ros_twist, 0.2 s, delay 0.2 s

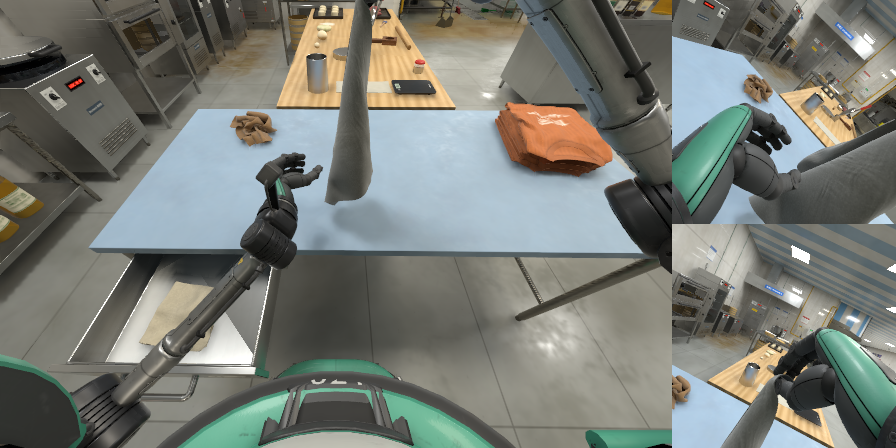R 584 -45 1278, 65 32 -69, 71 7 70, 0, tips 16 44 122, 21 58 125, 4 55 124, -13 53 122, -28 55 109. L 506 59 1029, 77 -61 -20, -62 -78 0, 34, tips 15 -22 124, 21 -71 125, 4 -72 125, -13 -72 122, -27 -74 109. Base. Head 0 48. Camera 113 0 1334, 61 0 -80, 0 -100 0

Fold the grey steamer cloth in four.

right_twist: {linear: {x: 0.000, y: 0.000, z: 0.000}, angular: {x: 0.00, y: 0.00, z: 0.00}}
right_gripper: {position: 0.000}
right_thumb: {thumb_x: 0.000, thumb_y: 0.000, thumb_z: 0.000}
right_index: {index_x: 0.000, index_y: 0.000, index_z: 0.000}
right_middle: {middle_x: 0.000, middle_y: 0.000, middle_z: 0.000}
right_ring: {ring_x: 0.000, ring_y: 0.000, ring_z: 0.000}
right_little: {little_x: 0.000, little_y: 0.000, little_z: 0.000}
left_twist: {linear: {x: 0.000, y: 0.000, z: 0.000}, angular: {x: 0.00, y: 0.00, z: 0.00}}
left_gripper: {position: 0.034}
left_thumb: {thumb_x: 0.000, thumb_y: 0.000, thumb_z: 0.000}
left_index: {index_x: 0.000, index_y: 0.000, index_z: 0.000}
left_middle: {middle_x: 0.000, middle_y: 0.000, middle_z: 0.000}
left_ring: {ring_x: 0.000, ring_y: 0.000, ring_z: 0.000}
left_little: {little_x: 0.000, little_y: 0.000, little_z: 0.000}
cmd_vel: {linear: {x: 0.000, y: 0.000}, angular: {z: 0.00}}
head: {pan: 0.00, tilt: 0.00}
